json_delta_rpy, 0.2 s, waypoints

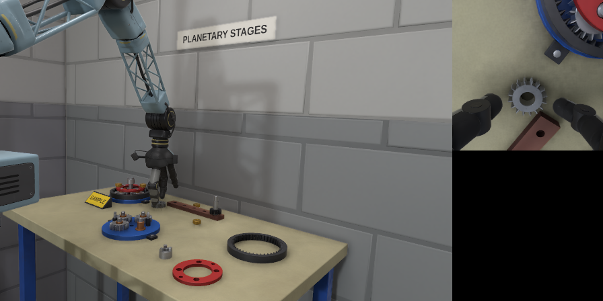R 805 19 41, 1 0 -100, 98 22 1, 59, tips 0 -42 175, 30 124 157, 0 40 178, -30 124 157. Base. Camera -239 -569 348, 94 31 -11, 32 -95 5

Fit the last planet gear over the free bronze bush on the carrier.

{"arm": {"position": {"x": 0.6, "y": 1.0, "z": -12.3}, "thumb": {"thumb_x": 0.0, "thumb_y": -0.4, "thumb_z": 0.0}, "index": {"index_x": 0.0, "index_y": 0.2, "index_z": -0.2}, "middle": {"middle_x": 0.0, "middle_y": 0.3, "middle_z": 0.0}, "ring": {"ring_x": 0.0, "ring_y": -0.2, "ring_z": -0.8}}}
